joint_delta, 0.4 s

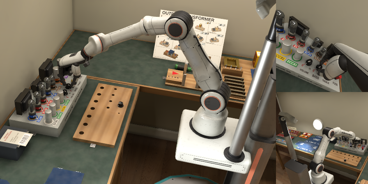R joints 12 31 92 14 21 -30, 780 -105 86, 6 0 -100, 100 -5 6, 9, tips 21 45 177, 22 87 179, 10 64 89, -14 61 79, -32 60 72. Torso joints 516. Base. Camera 232 1339 1152, 10 -81 -58, -98 -19 9

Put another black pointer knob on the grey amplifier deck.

R500489497477516516511t500492500i499508500m500499506r500498505l501499505 B500500500
